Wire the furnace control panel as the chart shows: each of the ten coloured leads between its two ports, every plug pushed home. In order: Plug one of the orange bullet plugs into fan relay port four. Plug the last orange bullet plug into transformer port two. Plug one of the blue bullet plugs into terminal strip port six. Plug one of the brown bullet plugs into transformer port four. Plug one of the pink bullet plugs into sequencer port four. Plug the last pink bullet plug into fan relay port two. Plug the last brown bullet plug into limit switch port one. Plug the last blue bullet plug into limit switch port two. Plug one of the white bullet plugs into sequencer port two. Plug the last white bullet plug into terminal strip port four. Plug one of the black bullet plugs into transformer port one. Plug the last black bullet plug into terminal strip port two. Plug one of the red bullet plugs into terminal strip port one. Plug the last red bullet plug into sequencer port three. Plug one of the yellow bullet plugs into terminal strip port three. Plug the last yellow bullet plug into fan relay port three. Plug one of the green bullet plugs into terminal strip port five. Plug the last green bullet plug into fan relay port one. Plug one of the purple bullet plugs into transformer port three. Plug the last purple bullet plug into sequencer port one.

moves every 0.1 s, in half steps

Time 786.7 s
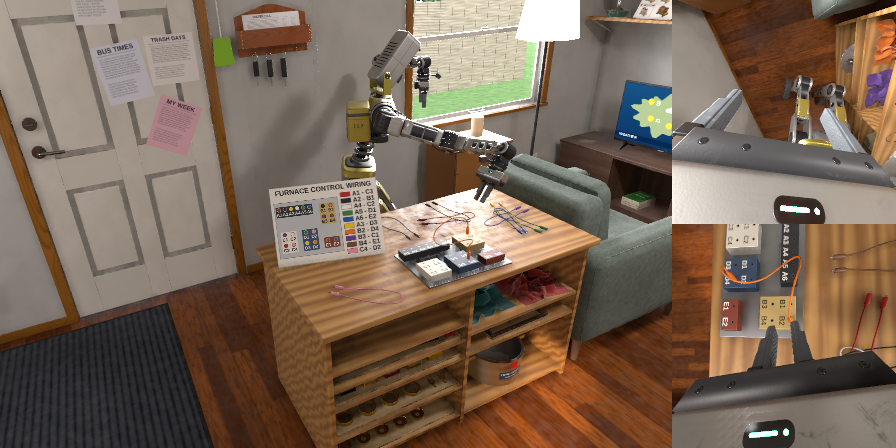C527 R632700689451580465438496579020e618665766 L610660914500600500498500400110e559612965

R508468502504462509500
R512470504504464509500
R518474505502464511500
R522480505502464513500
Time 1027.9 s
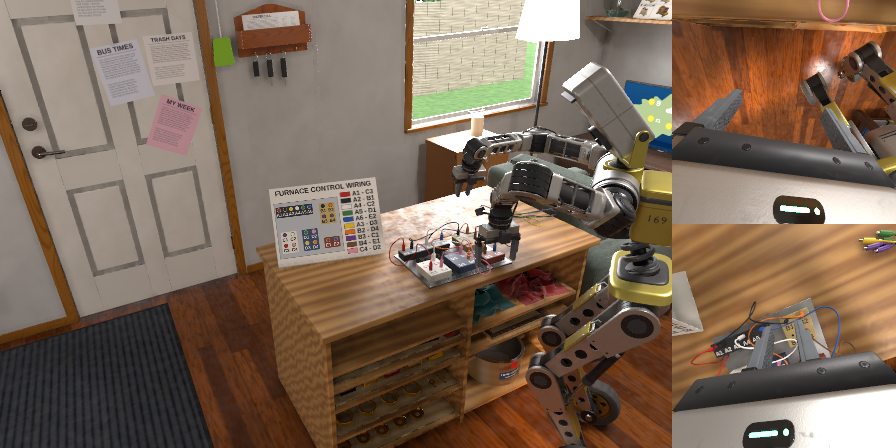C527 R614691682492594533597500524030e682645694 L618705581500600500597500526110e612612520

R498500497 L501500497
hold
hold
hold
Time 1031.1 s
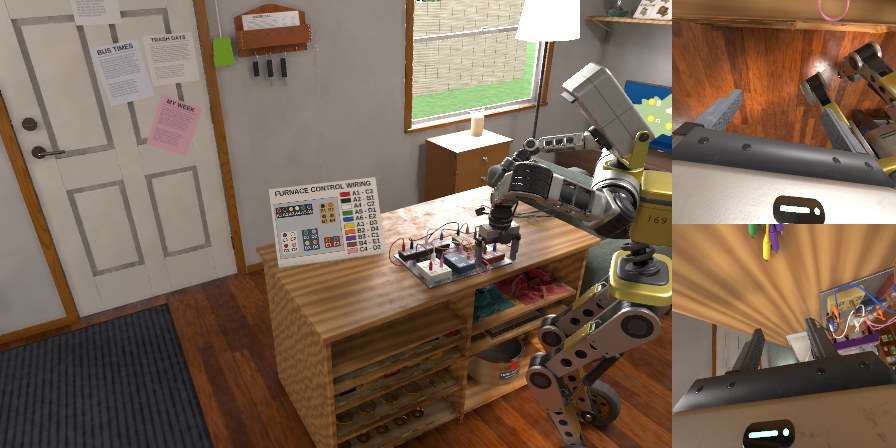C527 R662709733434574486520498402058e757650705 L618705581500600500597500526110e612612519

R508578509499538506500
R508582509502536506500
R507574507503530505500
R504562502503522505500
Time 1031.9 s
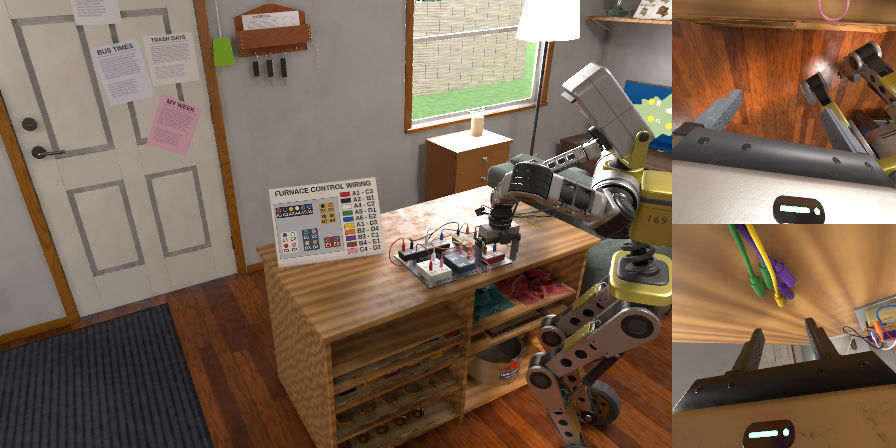C527 R663731734430571506492500400058e757654705 L618705581500600500597500526110e612612520

hold
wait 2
R493508500500500500460
R488516501500502500460
R487524502500502500460
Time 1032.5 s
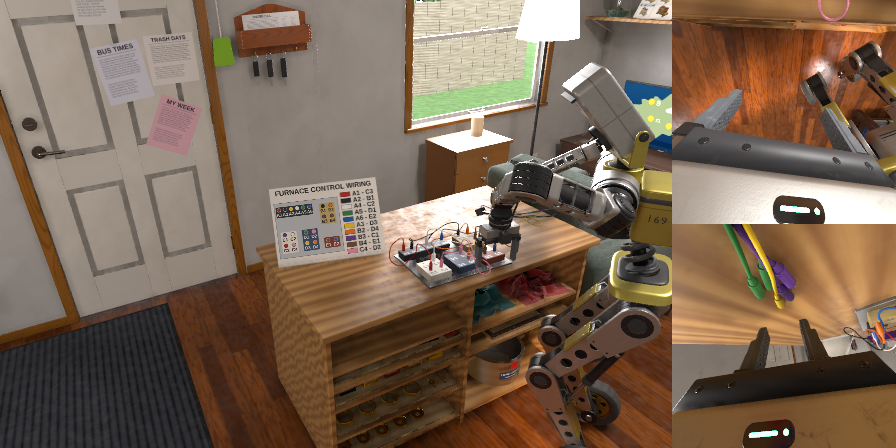C527 R662733734430571506492500400027e756655705 L618705581500600500597500526110e612612520

R488528503500500500488
R487532502
R487534502
R493528500
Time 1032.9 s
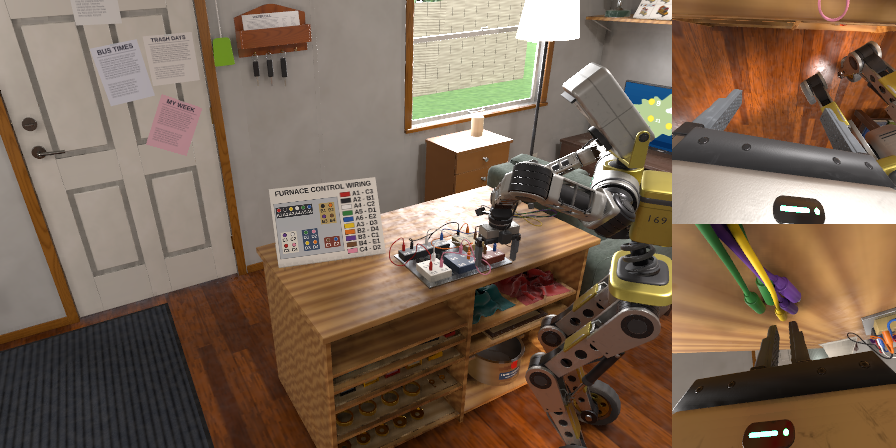C527 R659739735430571506492500400015e752660706 L618705581500600500597500526110e612612520

R497520499
R500512500
hold
hold
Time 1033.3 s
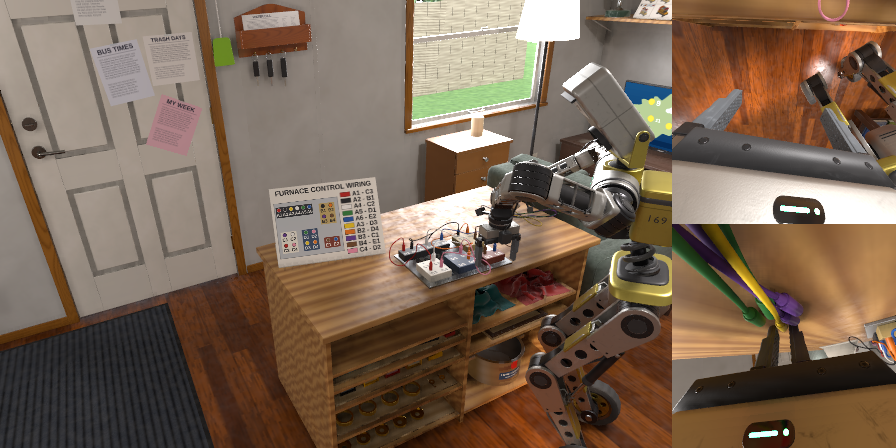C527 R659742734429571506492500400015e751662706 L618705581500600500597500526110e612612520

R501500502500500500485
hold
hold
hold
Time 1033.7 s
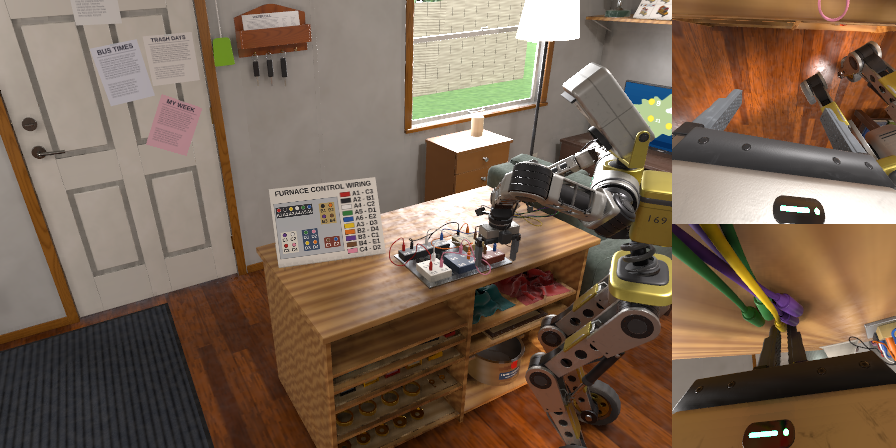C527 R659742735429571506492500400011e751662706 L618705581500600500597500526110e612612520

R496500501
R471498503e476502507
R444498506
R430500506
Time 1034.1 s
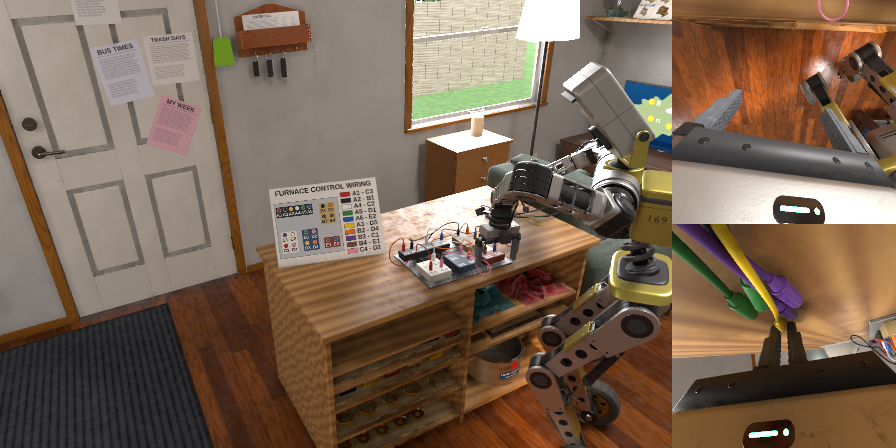C527 R653742735429571506492500400011e746663707 L618705581500600500597500526110e612612520

R437502506500500500514
R462500504500500500511
R487500502
hold
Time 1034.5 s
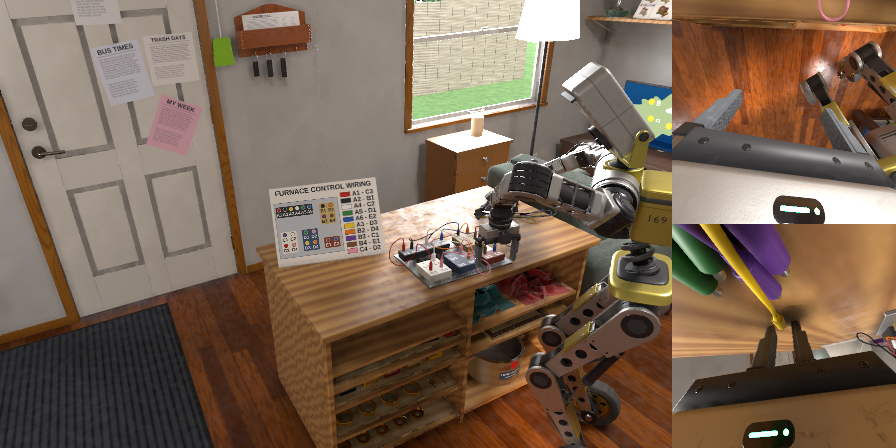C527 R644742736430571505492500400022e739666707 L618705581500600500597500526110e612612520

R502500499
R511500498502500506500
R521500498501500512500
R522500500501500512500
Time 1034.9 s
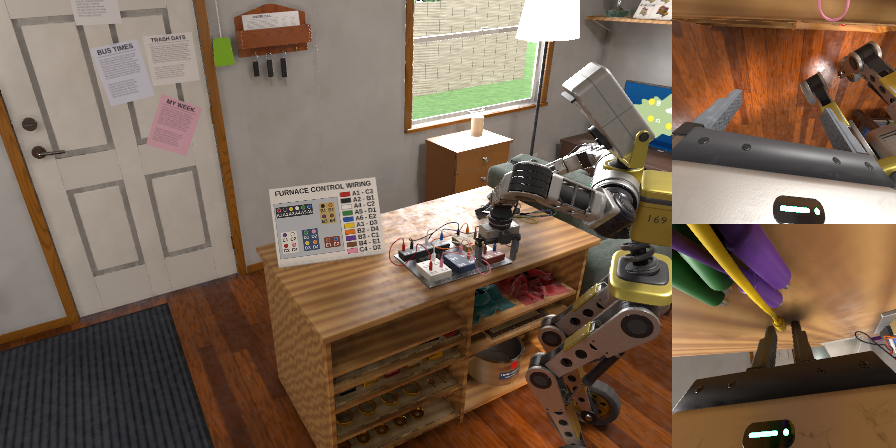C527 R646742736427568506492500400022e742667707 L618705581500600500597500526110e612612520

R516500499501500509500
R509500499502500506500
hold
hold
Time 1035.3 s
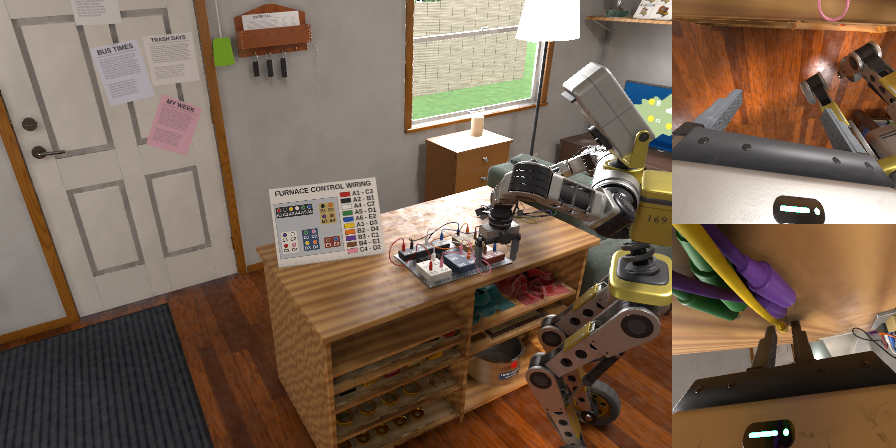C527 R648742736424564506492500400022e745669706 L618705581500600500597500526110e612612520

R500500500500500500478
R500500500
hold
hold
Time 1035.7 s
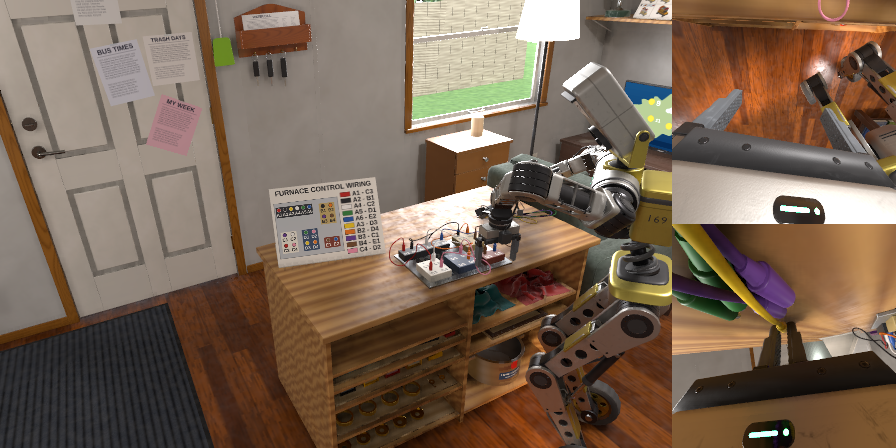C527 R648742736424564506492500400011e745669706 L618705581500600500597500526110e612612520

hold
hold
R500500500500500500515
R500500500500500500506
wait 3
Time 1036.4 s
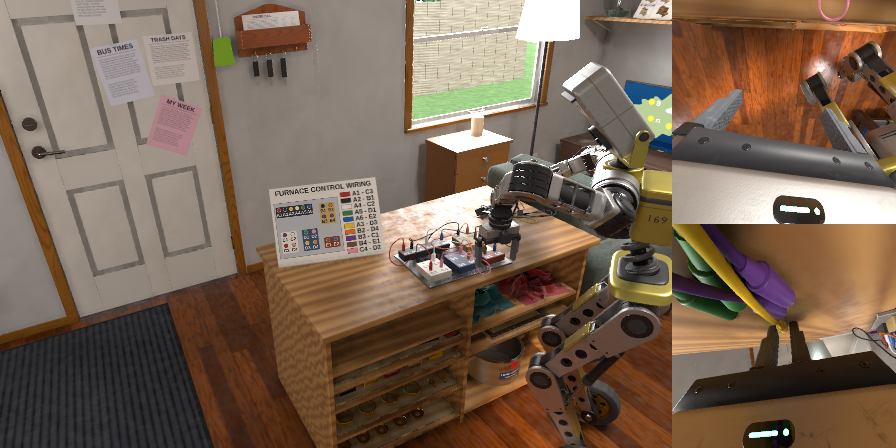C527 R648742736424564506492500400017e745669706 L618705581500600500597500526110e612612520

hold
R504500499
R513500498
R516500499500500500483
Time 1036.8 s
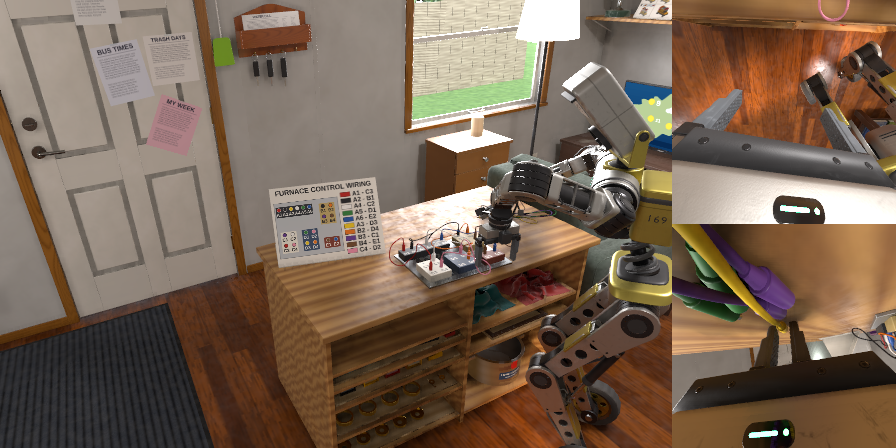C527 R649742735424564506492500400017e746668705 L618705581500600500597500526110e612612520

hold
hold
hold
hold
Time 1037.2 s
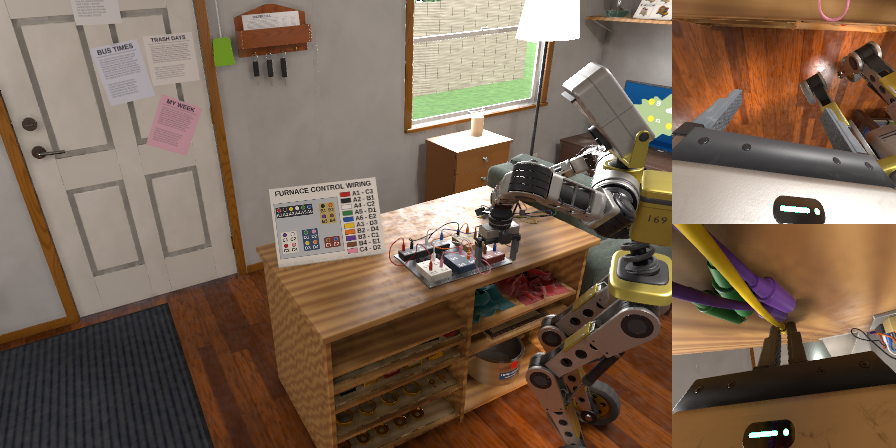C527 R650742735424564506492500400010e747668705 L618705581500600500597500526110e612612520

hold
R502468499502498499500
R503434498503492498500
R509408499509486496500
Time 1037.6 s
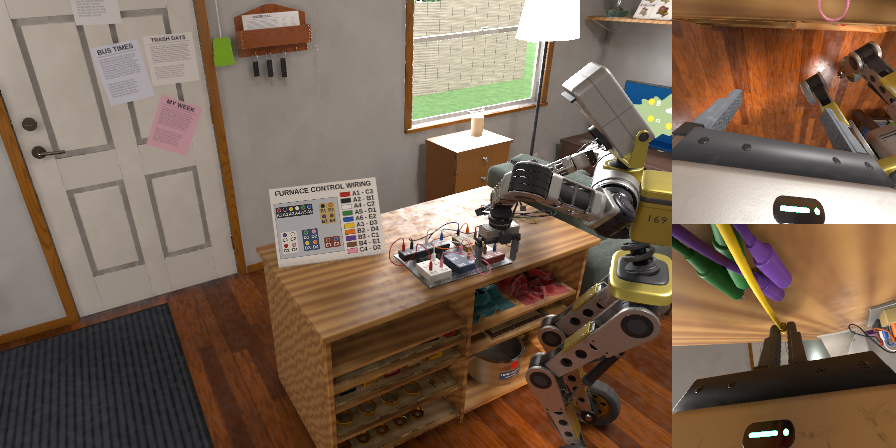C527 R651735735424565506494502400010e749663706 L618705581500600500597500526110e612612520

R509398496514480496500
R512392497516478495500
R512390497517478493500
R512390497519478492500
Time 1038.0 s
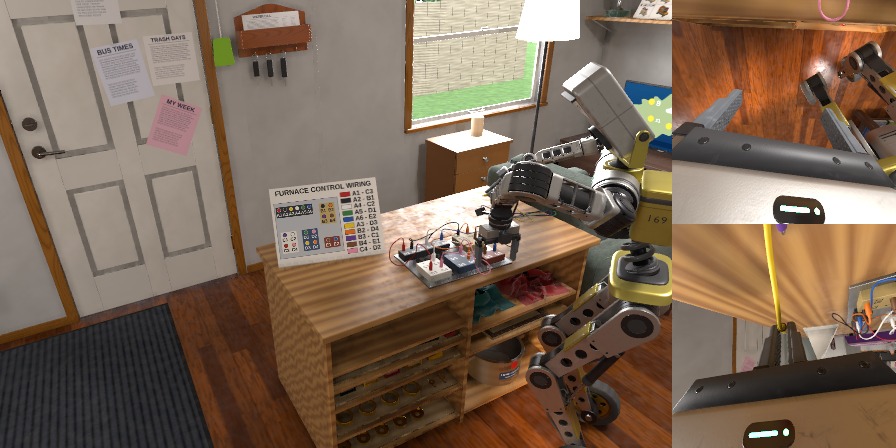C527 R653716735426567502507512401010e756652706 L618705581500600500597500526110e612612520

R512392497518478491500
R512392497518480491500
R512392497521482491500
R511392495522482490500
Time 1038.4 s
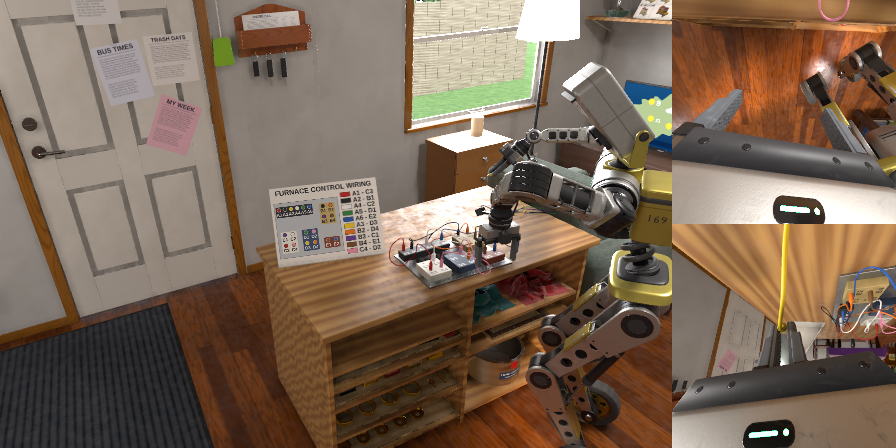C527 R656689734431572501525526407010e761646704 L618705581500600500597500526110e612612520

R511392498521482488500
R508394497521484488500
R508394497523484487500
R508392497523484487500
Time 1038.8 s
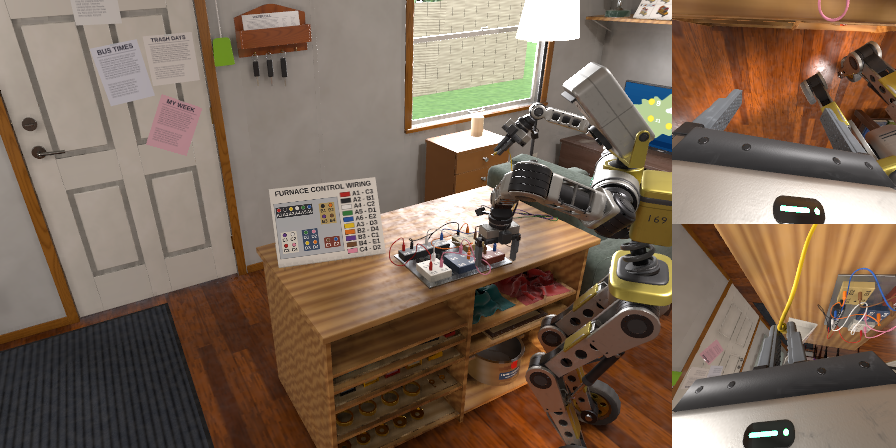C527 R659666733436577506539539416010e757646705 L618705581500600500597500526110e612612520

R506392498522486486500e446494519 Le501500502
R504392499523486485500
R504390499524486486500
R503392498523488485500
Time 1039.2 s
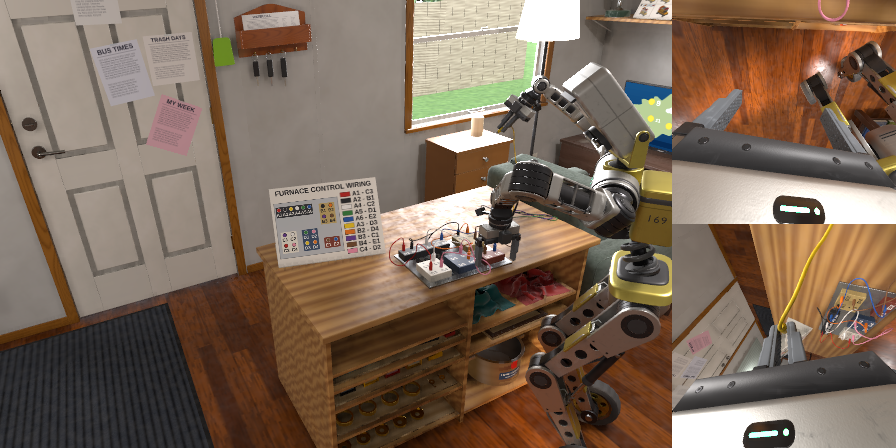C527 R660642733443581513552548429010e744643709 L618705581500600500597500526110e612612520

R502392499523488485500
R501392497523488485500e430436499
R502392499523488485500e445418489
R500390500523488485500e454406478
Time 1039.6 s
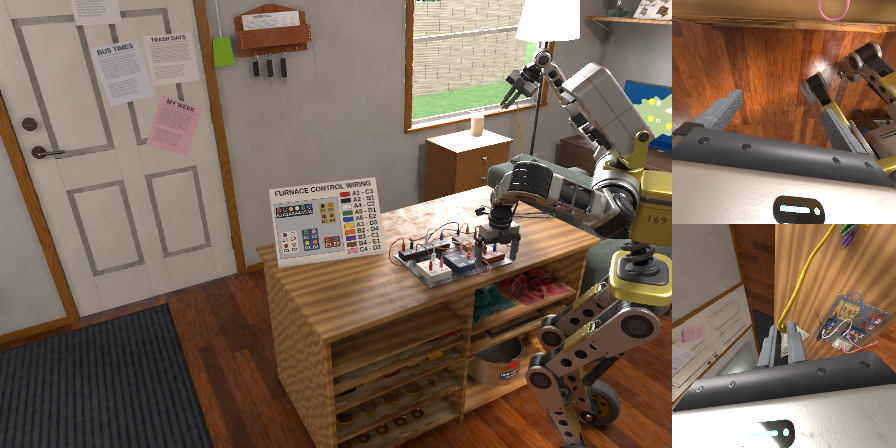C527 R660621733450584521562552441010e729630709 L618705581500600500597500526110e612612520

R496394501523488485500e462400468
R479408502522488486500e462406460
R465428502519490490500e461420459
R472460502513494494500e474454472
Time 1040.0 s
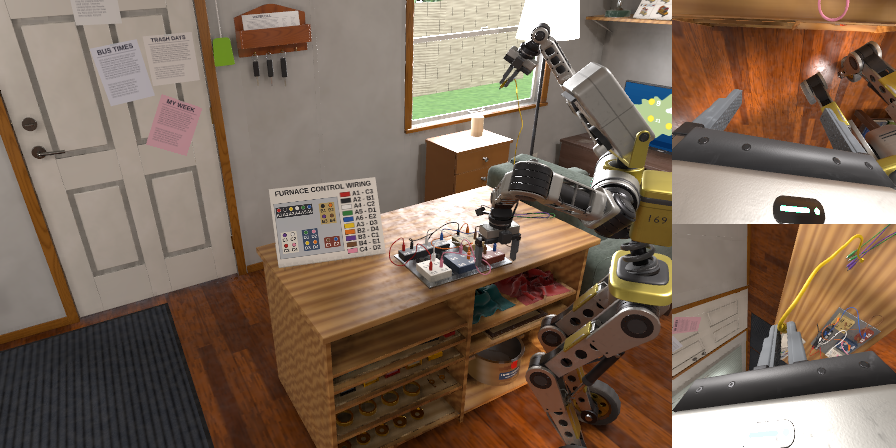C527 R657599733458585531574552457010e720610701 L618705580500600500597500526110e612612520

hold
hold
R501500502
hold
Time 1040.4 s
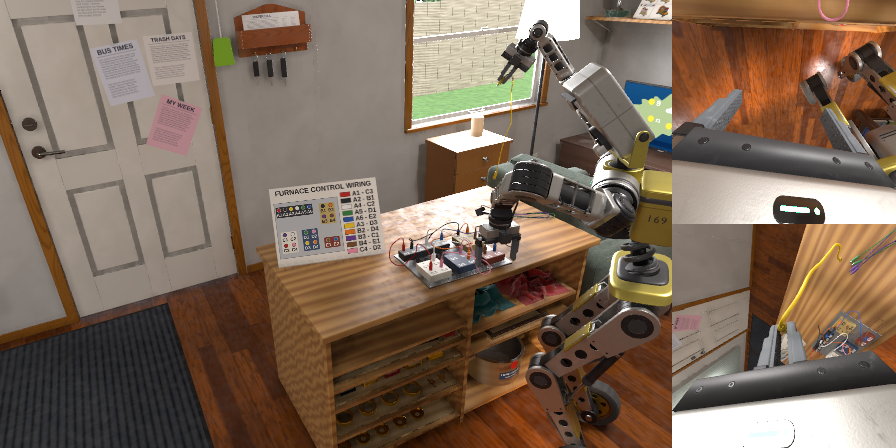C527 R656597733458585533574553459011e719608700 L618705581500600500597500526110e612612520

hold
hold
hold
hold
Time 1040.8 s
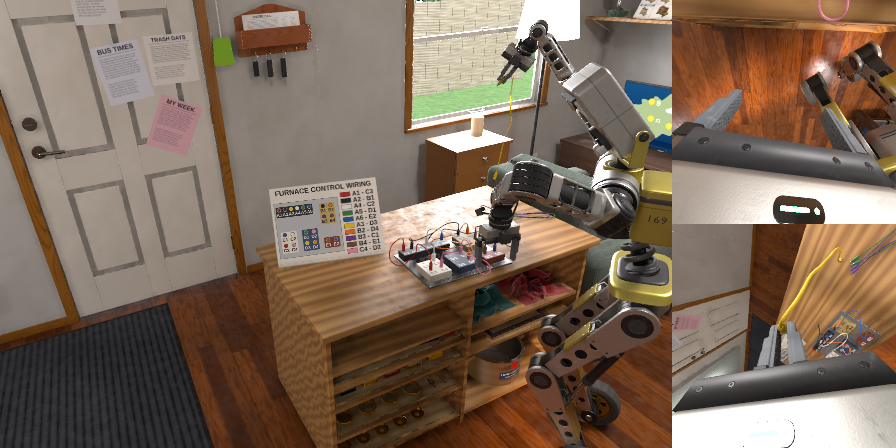C527 R655597733458585533574553459011e719608700 L618705581500600500597500526110e612612520

hold
hold
hold
hold
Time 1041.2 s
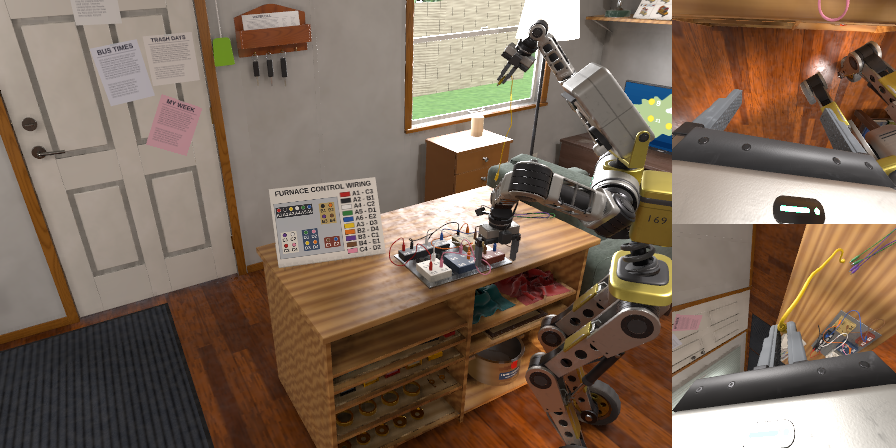C527 R655597733458585533574553459010e719608700 L618705581500600500597500526110e612612520

hold
hold
hold
hold
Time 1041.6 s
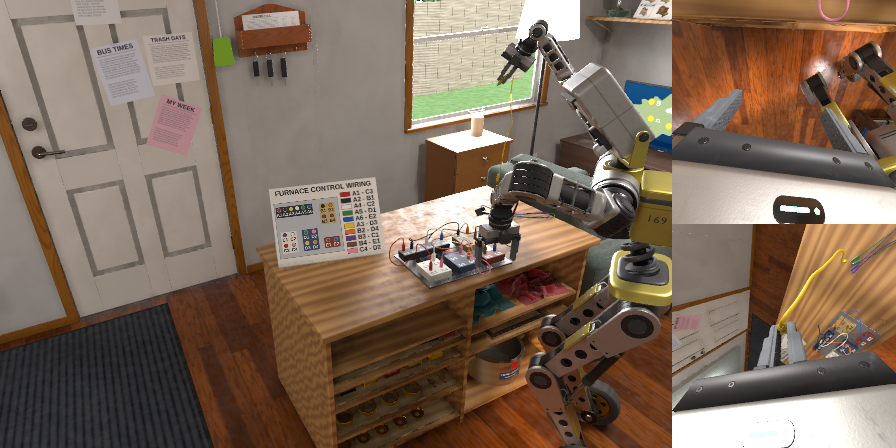C527 R655597733458585533574553459010e719608700 L618705581500600500597500526110e612612520

hold
hold
hold
hold
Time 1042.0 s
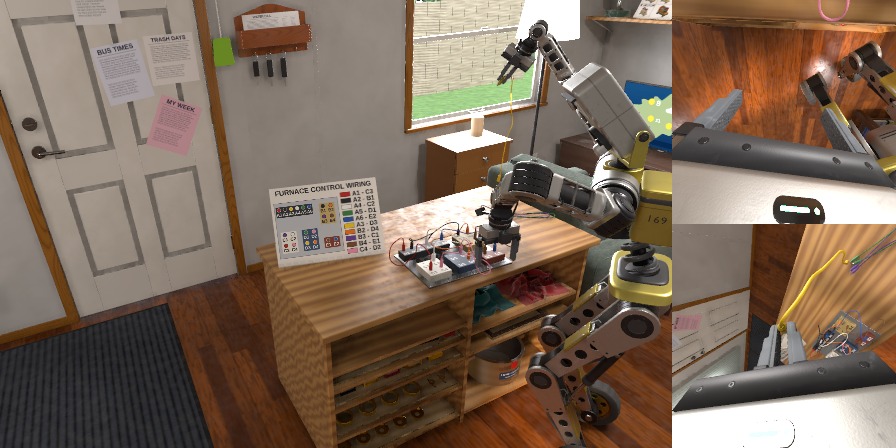C527 R655597733458585533574553459010e719608700 L618705581500600500597500526110e612612520

hold
hold
hold
hold
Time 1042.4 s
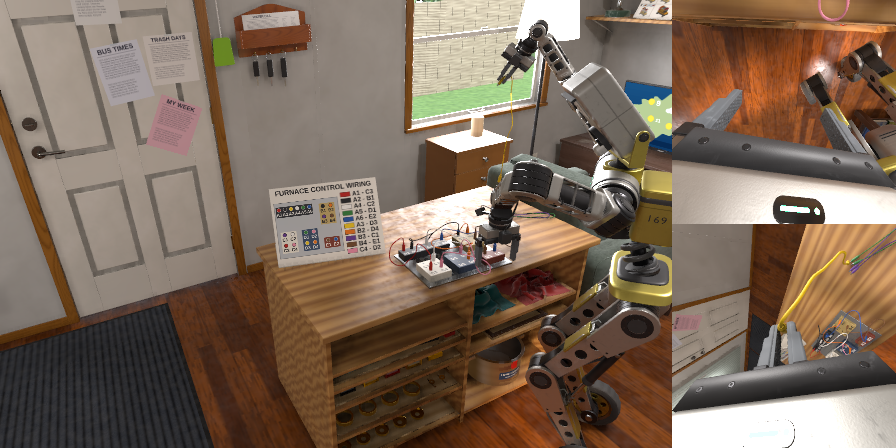C527 R655597733458585533574553459010e719608700 L618705581500600500597500526110e612612520

hold
hold
hold
hold
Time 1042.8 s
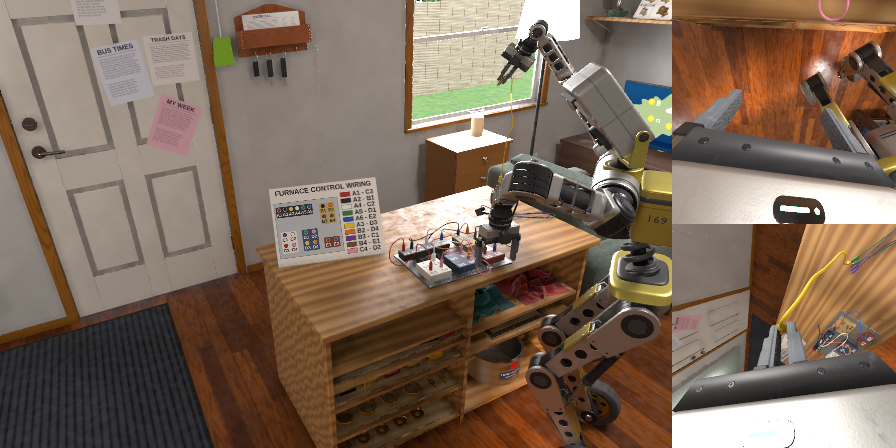C527 R655597733458585533574553459010e719608700 L618705581500600500597500526110e612612520

hold
hold
hold
hold
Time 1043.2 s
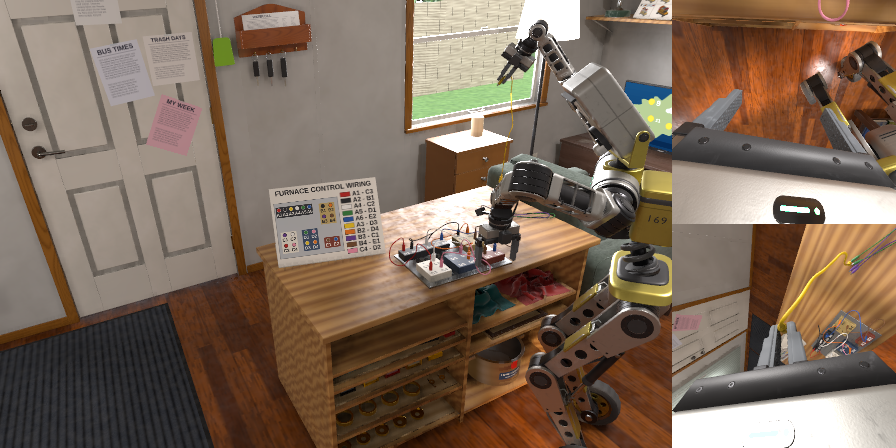C527 R655597733458585533574553459010e719608700 L618705581500600500597500526110e612612520

hold
hold
hold
hold
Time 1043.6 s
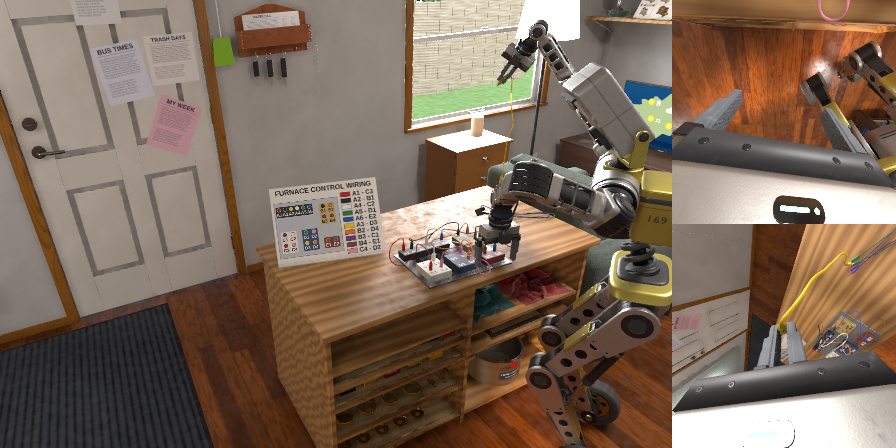C527 R655597733458585533574553459010e719608700 L618705581500600500597500526110e612612520

hold
hold
hold
hold
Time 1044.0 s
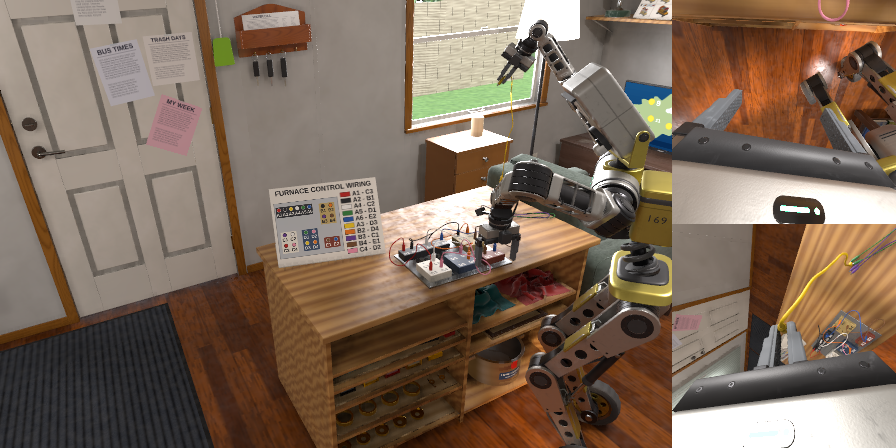C527 R655597733458585533574553459010e719608700 L618705581500600500597500526110e612612520

hold
hold
hold
hold
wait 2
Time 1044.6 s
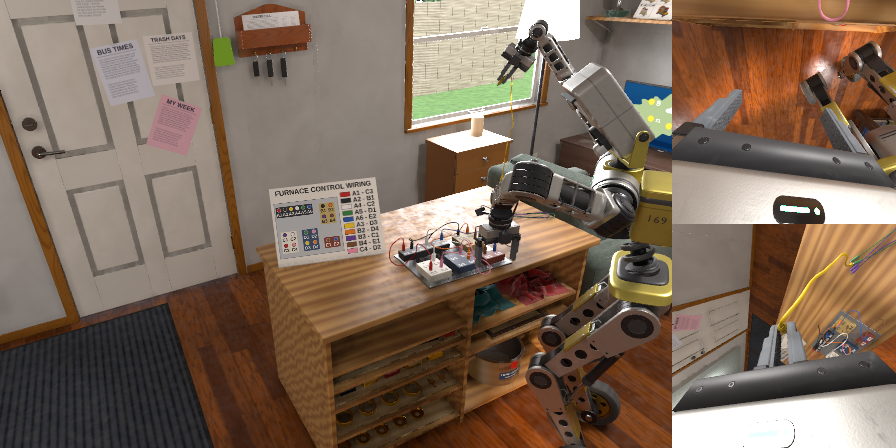C527 R655597733458585533574553459010e719608700 L618705581500600500597500526110e612612520

R478514500502498499500
R452532500505494497500
R432550502507488493500
R425562502509484492500
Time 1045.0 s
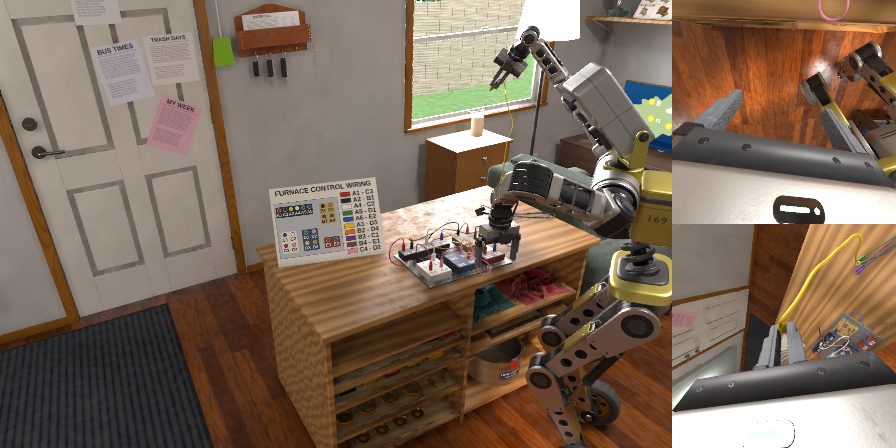C527 R647603733459585534577552464011e715611700 L618705581500600500597500526110e612612520

R425572502511482491500
R429580501512480490500
R436584501512480490500e485536510
R444588499511482491500e488534510
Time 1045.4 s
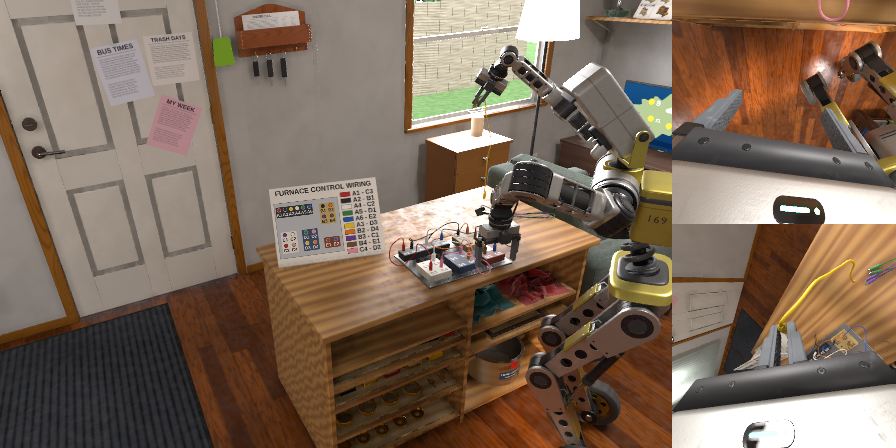C527 R631620733461585535585548480011e709618702 L618705581500600500597500526110e612612520

R456594491511482491500e497540514
R463596481511480491500e505544516
R467594472511480491500
R463588462511480491500
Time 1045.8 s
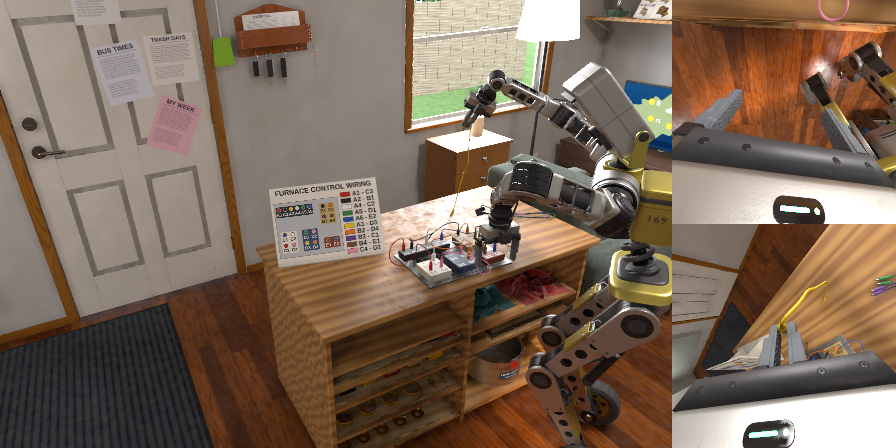C527 R623640730462585537590543496010e708626705 L618705581500600500597500526110e612612520

R458578447512482490500
R455570436512482490500
R454564430511482491500
R452564431511482491500e460512486
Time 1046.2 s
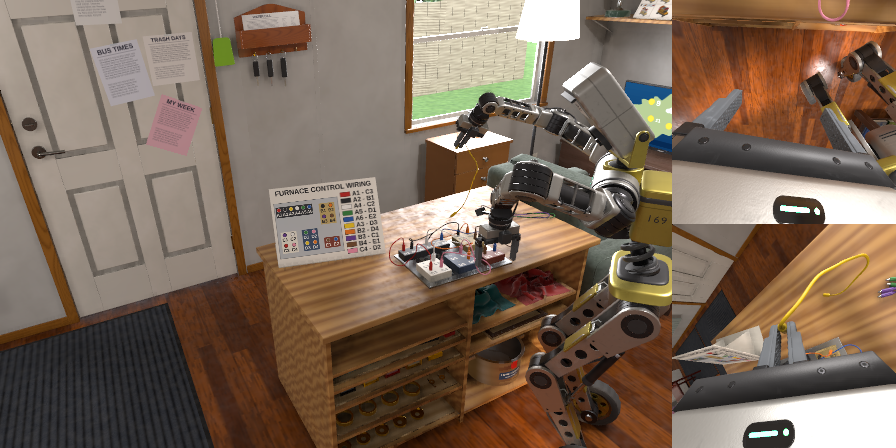C527 R613656716463584539593535512010e702632704 L618705580500600500597500526110e612612520

R452564431511482491500e455508482
R451562429511480491500
R451560429511480491500
R451560429512480490500
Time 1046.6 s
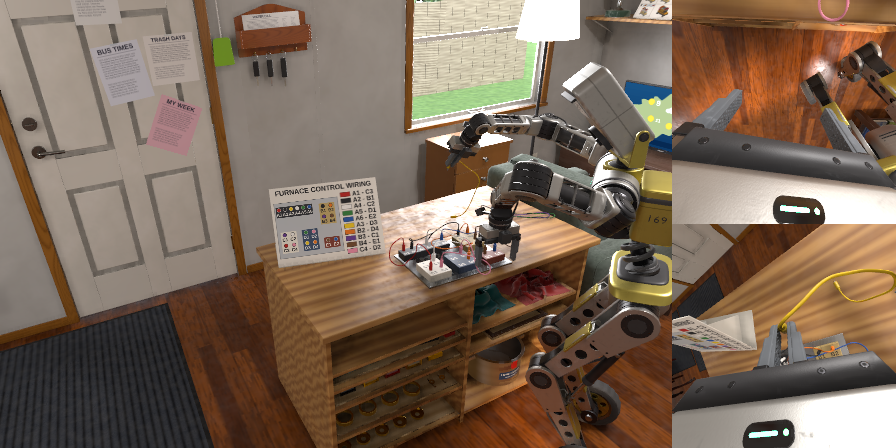C527 R603670701463583541592527528010e691635700 L618705581500600500597500526110e612612520

R448558429512482490500
R446558430511482491500
R444556429511482491500e437514448
R442554430511482491500
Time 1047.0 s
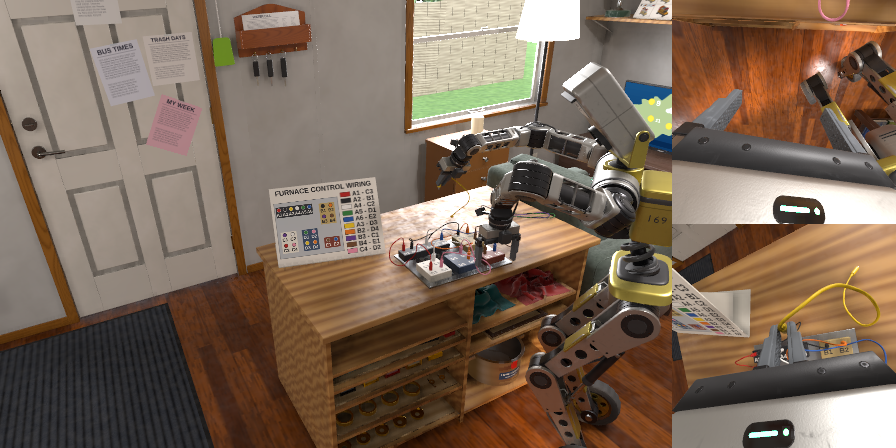C527 R591683686464583543589517542010e678639690 L618705581500600500597500526110e612612520

R440552432511480491500
R441556433511480491500
R443564439512480492500
R449572448512482492500
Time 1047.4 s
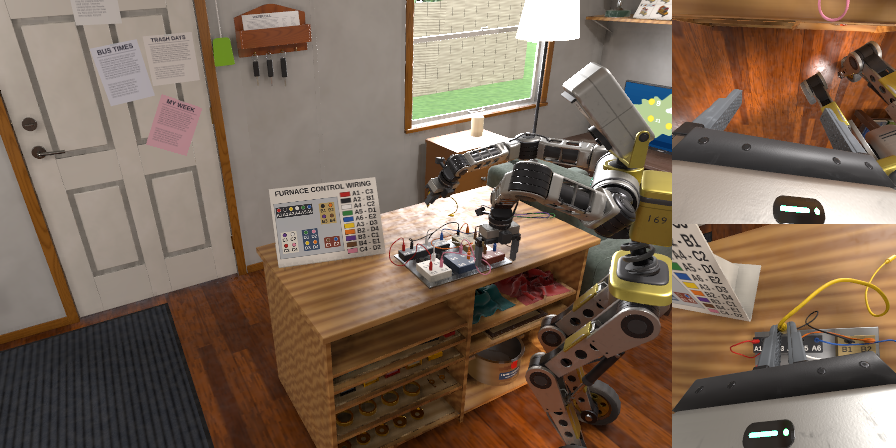C527 R579695671464582545583506556010e665645674 L618705581500600500597500526110e612612520

R457584457509486492500
R465592465507490496500e473548429
R480596480e484548446
R491592494500498500500
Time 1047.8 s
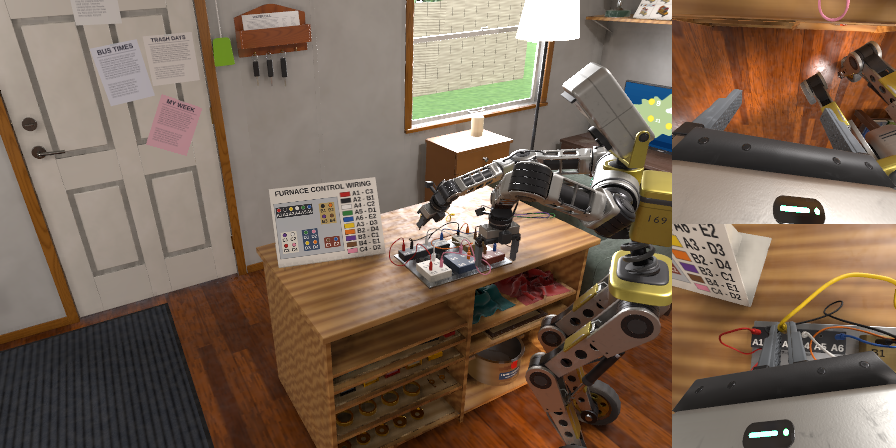C527 R571714664464581546578500562010e659655659 L618705580500600500597500526110e612612520

R498572501
R500550500
R500530500
R500518500
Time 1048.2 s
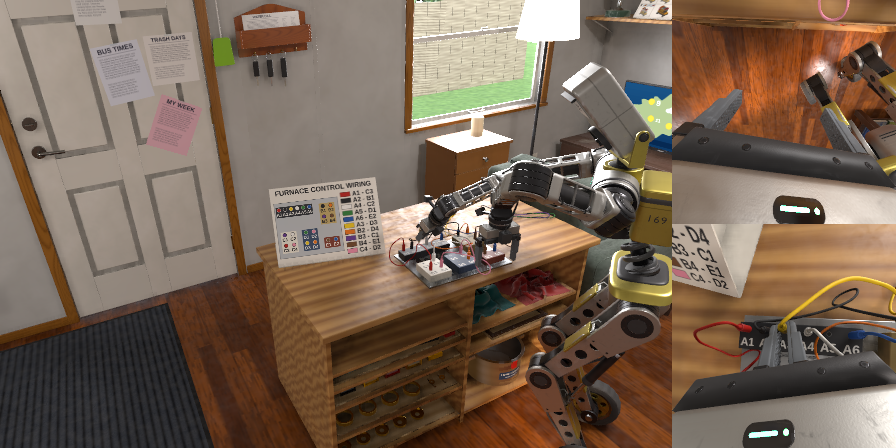C527 R571726664464581546578500562010e659663654 L618705581500600500597500526110e612612520

R500508500
R500504500
hold
hold
